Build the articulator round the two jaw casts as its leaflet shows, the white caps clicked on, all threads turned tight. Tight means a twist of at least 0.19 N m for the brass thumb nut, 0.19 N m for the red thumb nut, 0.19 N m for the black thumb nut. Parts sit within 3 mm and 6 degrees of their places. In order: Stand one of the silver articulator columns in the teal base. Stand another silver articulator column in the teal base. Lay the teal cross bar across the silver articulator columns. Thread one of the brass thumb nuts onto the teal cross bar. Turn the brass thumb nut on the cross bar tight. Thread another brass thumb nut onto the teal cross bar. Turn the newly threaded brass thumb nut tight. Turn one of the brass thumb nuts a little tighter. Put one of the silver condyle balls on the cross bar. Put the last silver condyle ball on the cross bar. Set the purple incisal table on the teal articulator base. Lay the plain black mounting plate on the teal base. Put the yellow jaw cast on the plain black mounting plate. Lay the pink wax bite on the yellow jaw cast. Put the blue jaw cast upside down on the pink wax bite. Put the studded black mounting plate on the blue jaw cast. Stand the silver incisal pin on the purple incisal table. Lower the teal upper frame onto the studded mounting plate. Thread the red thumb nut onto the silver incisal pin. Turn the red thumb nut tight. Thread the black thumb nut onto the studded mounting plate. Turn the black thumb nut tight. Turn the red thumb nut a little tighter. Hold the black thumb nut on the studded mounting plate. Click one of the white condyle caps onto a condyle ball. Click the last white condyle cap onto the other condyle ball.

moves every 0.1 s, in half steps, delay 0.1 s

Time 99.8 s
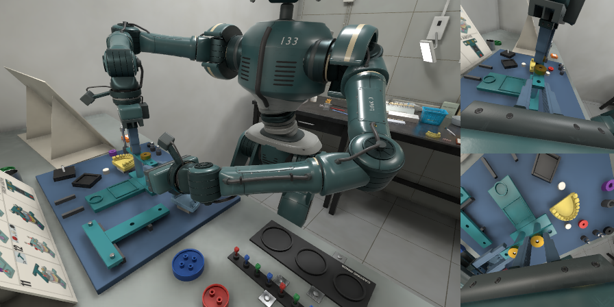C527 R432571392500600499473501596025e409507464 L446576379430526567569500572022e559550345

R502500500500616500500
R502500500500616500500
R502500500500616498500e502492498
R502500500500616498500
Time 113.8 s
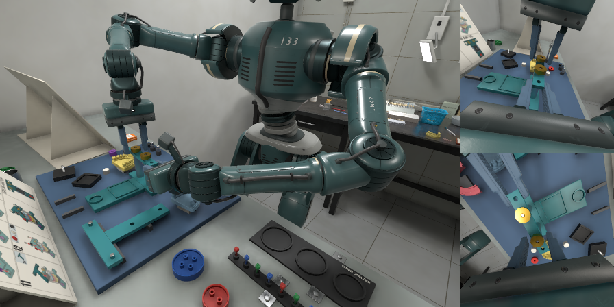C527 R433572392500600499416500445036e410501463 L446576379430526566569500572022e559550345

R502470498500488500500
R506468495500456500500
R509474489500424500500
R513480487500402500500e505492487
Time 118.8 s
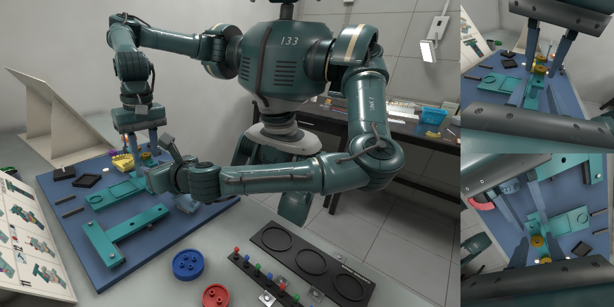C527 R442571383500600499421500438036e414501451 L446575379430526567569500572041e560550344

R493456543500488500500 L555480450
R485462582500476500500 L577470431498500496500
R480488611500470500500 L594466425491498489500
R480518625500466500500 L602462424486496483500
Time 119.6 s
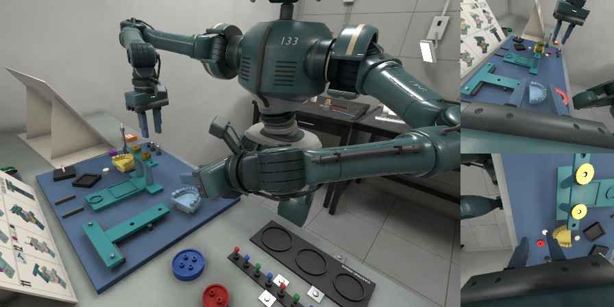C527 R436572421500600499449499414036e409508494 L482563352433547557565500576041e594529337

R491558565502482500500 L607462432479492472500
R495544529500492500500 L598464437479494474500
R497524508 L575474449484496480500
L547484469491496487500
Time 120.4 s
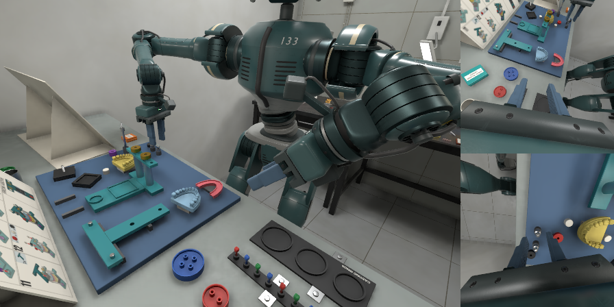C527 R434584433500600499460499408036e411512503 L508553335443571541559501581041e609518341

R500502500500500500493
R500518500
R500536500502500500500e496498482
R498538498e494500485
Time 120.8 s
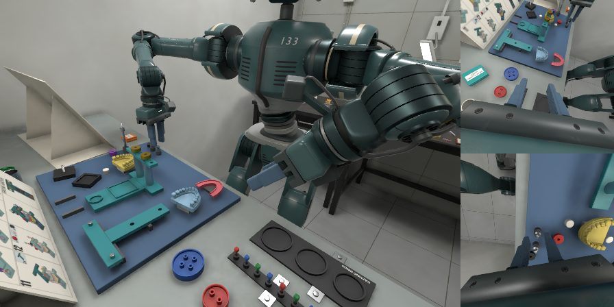C527 R434587433500600499460499408029e410513502 L508553335443571541559501581041e608518341

R498528498
hold
R500504500
R500500500
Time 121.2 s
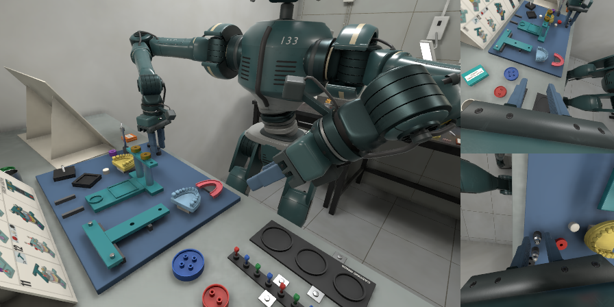C527 R434591433500600500460500408029e410513500 L508553335443571541559501581041e608518341

hold
R500500500500500500471
hold
hold
hold
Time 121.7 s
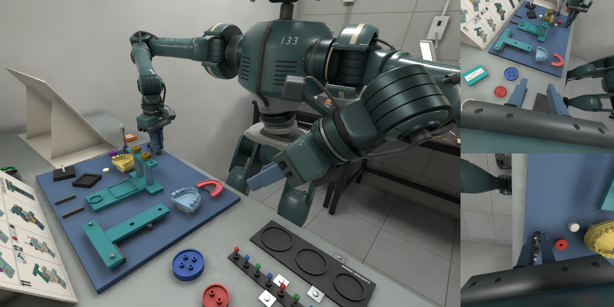C527 R434591433500600500460500408013e410513500 L508553335443571541559501581041e608518341

R500498500
R500486500
R501468494
R508450467500506500500
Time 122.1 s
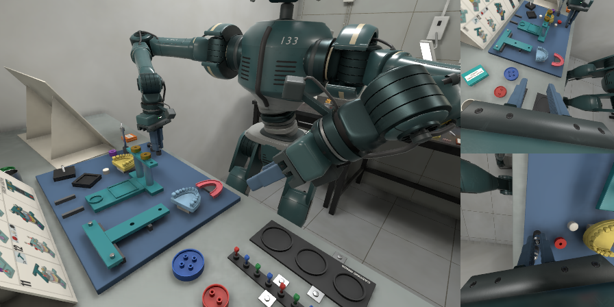C527 R434588432500600499460499409012e410512501 L508553335443571541559501581041e608518341

R515438438500512500500
R521432413500516500500
R523434401500518500500e494456394
R527440394500520500500e503456385
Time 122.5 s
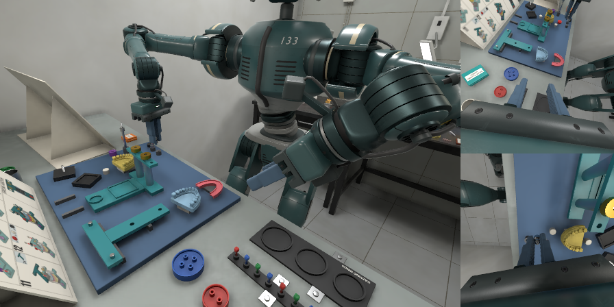C527 R438574416500600500450500413012e408506484 L508553335443571541559501581041e608518341

R526446390500520500500e512460388
R528452388498520500500
R528460388498522500500
R527480394498520500500
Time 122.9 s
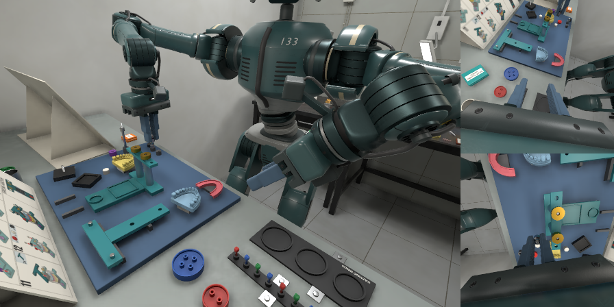C527 R444564392500600500437500422012e411498460 L508553335443571541559501581041e608519341

R524502405498518500500
R515520436498512500500
R507530471
R499522494
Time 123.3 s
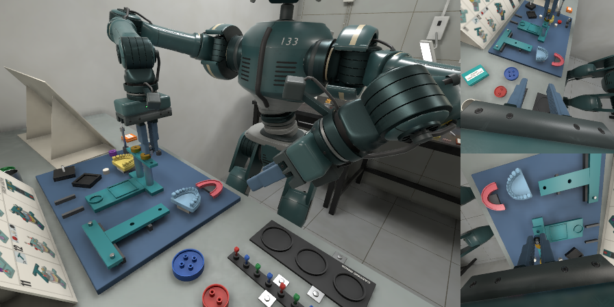C527 R447566378500600499431499428012e416500446 L508553335443571541559501581041e608519341

R498508500500500500500
hold
hold
R500506502
R500512502
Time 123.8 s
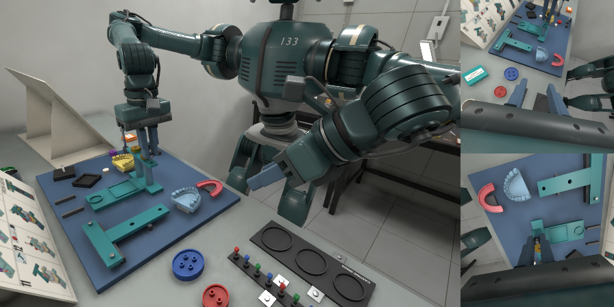C527 R447567378500600499431499428012e416500446 L508553335443571541559501581041e608519341

R500516500
R500514500
R500512500
R500510500
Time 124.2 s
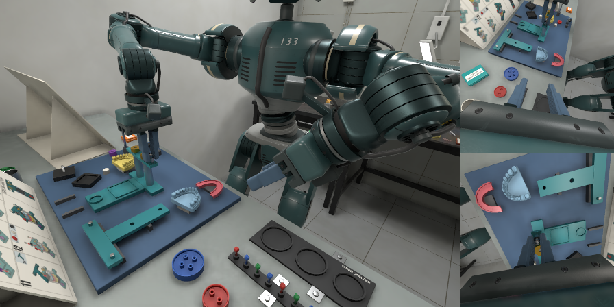C527 R447570379500600499431499428012e416502446 L508553335443571541559501581041e608519341

R500506500
hold
hold
R500502500500500500517
hold
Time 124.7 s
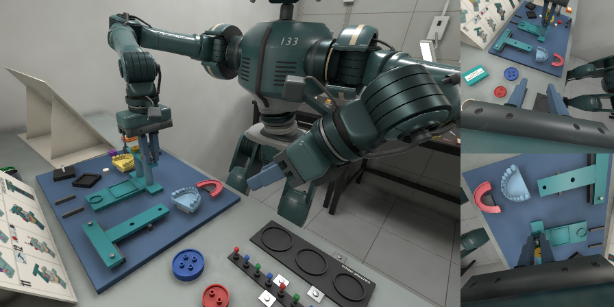C527 R447571378500600499431499428012e416502446 L508553335443571541559501581041e608519341

hold
hold
hold
hold
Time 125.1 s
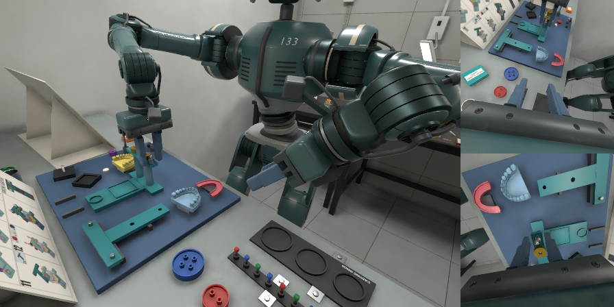C527 R447572378500600499431499428029e416502446 L508553335443571541559501581041e608519341

R500490500
R500474500
R494460519
R482454552500496500500
R469468588500492500500
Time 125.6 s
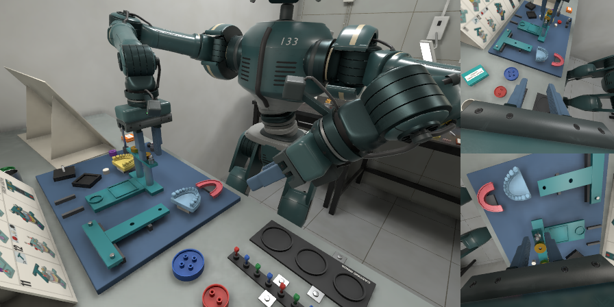C527 R446566381500600499431499428029e414499451 L508553335443571542559501581041e608519341

R462498611500490500500e466498612
R459524621502490500500e469514624
R459538623502490500500e480526625
R461546621502490500500
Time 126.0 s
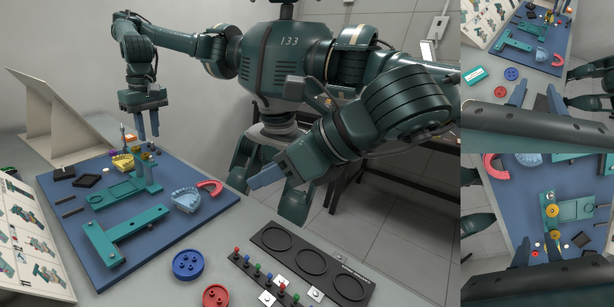C527 R438566404500600499436499423029e408501476 L508553335443571542559501581041e608518341

R461550619500490500500
R462552615500490500500
R463552607502490500500
R471548586
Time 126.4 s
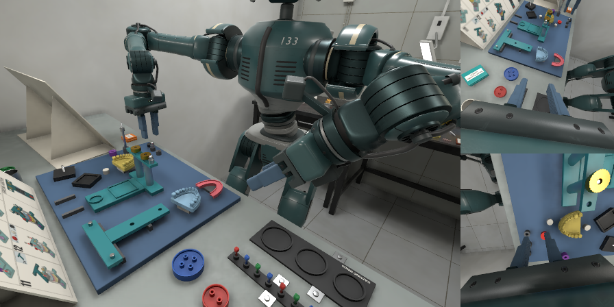C527 R430577429500600498442499418029e411511504 L508553335443571542559501581041e608518341

R482536556502496500500
R489522531
R495510513
hold
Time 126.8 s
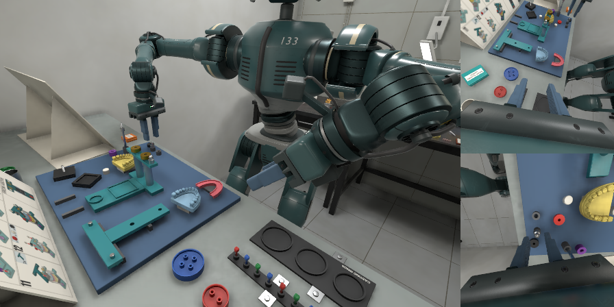C527 R427584440500600499444499417029e414514513 L508553335443571542559501581041e608518341

hold
hold
R500518498
R500536498
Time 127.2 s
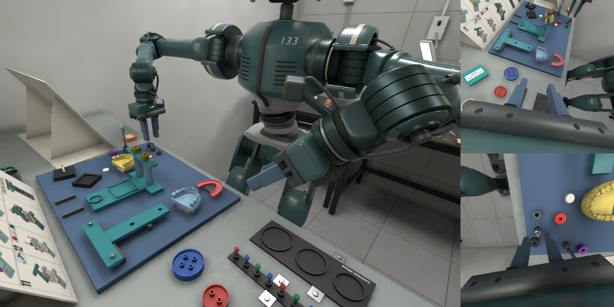C527 R427584440500600499444499417029e414514512 L508553335443571541559501581041e608518341

R500538500
R500528500
R500514500
hold
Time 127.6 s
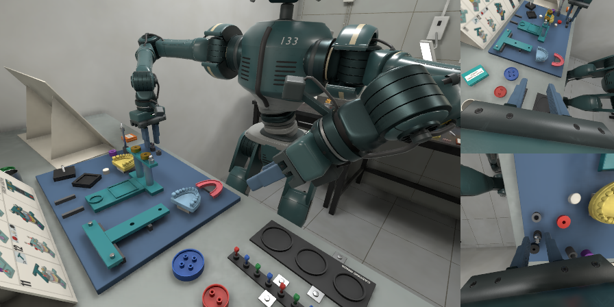C527 R427591439500600500444500417029e413515511 L508553335443571541559501581041e608518341

hold
R500500500500498500471
hold
hold
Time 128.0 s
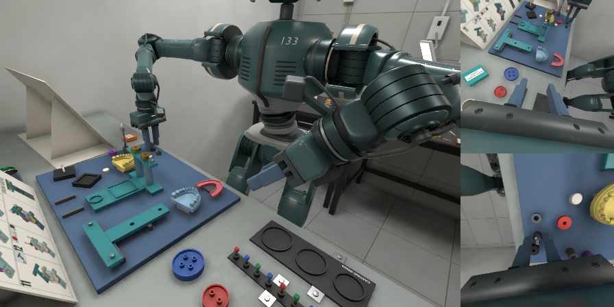C527 R427591439500600500445500416016e413515511 L508553335443571541559501581041e608518341

hold
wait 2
R500498500
R500486500
R500468496
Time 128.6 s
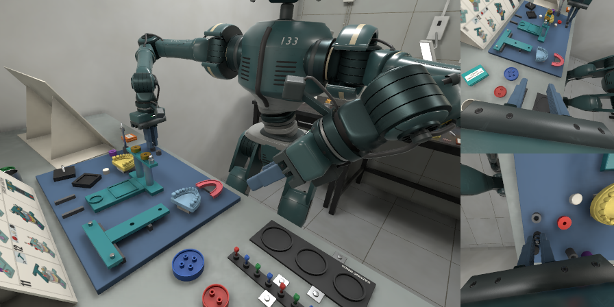C527 R427591439500600500445500416013e413515511 L508553335443571541559501581041e608518341

R500444480500504500500
R499428458500506500500e488472465
R500428428500510500500
R501436403500512502500
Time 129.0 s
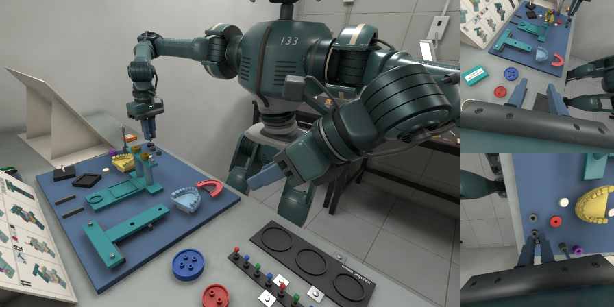C527 R426578434500600499443499418013e411510504 L508553335443571541559501581041e608519341

R504448389500514500500 L500500500
R504458387498514500500
R502468391498512500500
R503480401500512500500
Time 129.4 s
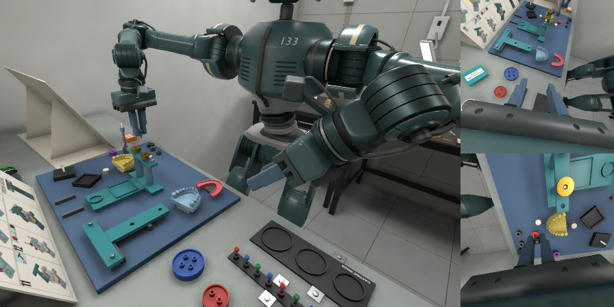C527 R427568411499600500435499424013e408503480 L508553335443571541559501581041e608518341

R502498429500508500500
R501508458498506500500e506494459
R500508482 Le498492498
hold
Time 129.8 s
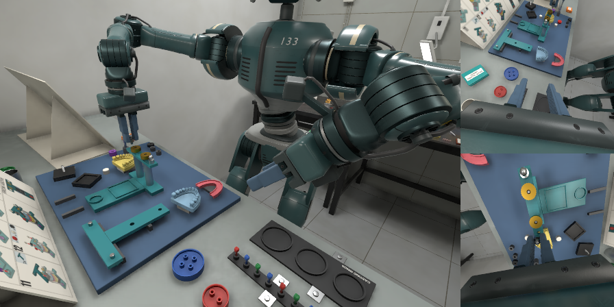C527 R428567397500600500431499428013e409501469 L508553335443571542559500581041e608518341

hold
hold
R498506502
R498512502
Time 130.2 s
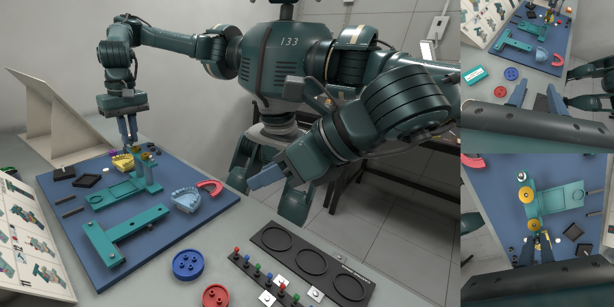C527 R428568397500600499430499428013e409501470 L508553335443571542559500581041e609517341

R498516502
R500514502
R500514500
R500512500
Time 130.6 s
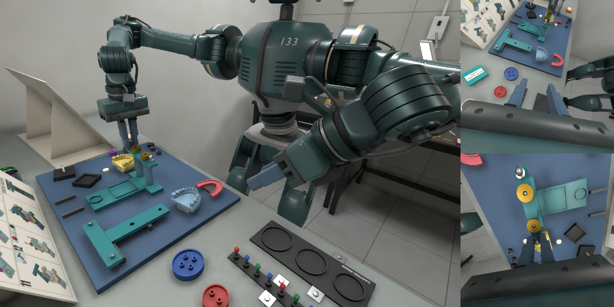C527 R427571397500600499430499428013e409503469 L508553335443571541559501581041e609517341

hold
hold
R500502500500500500527
hold
hold
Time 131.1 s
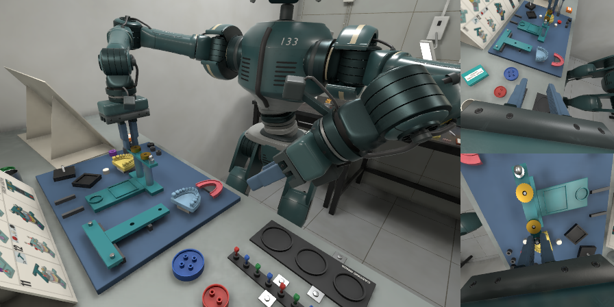C527 R427571397499600499430499428019e409503469 L508553335443571541559501581041e609518341

hold
hold
hold
R500498500
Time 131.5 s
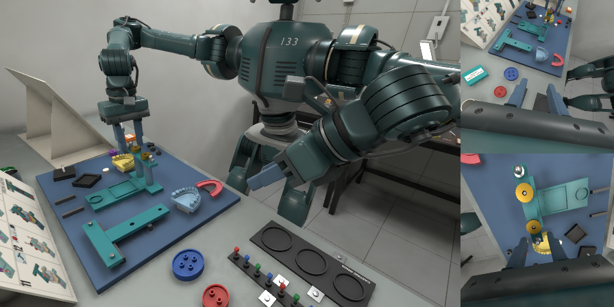C527 R427572397500600499431499428040e409503469 L508553335443571541559501581041e609517341

R500482500
R498466502500492500500
R487460511500458500500
R478464521500420500500
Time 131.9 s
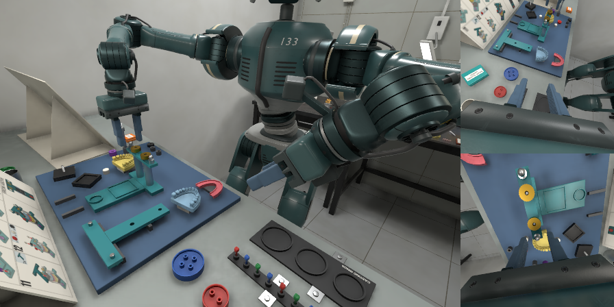C527 R427566398499600499440499420040e409502471 L508553335443571542559501581041e609517341

R471470527500400500500
R469476530500392500500e498498536
R469482530500388500500e500498532
R469484530502386500500
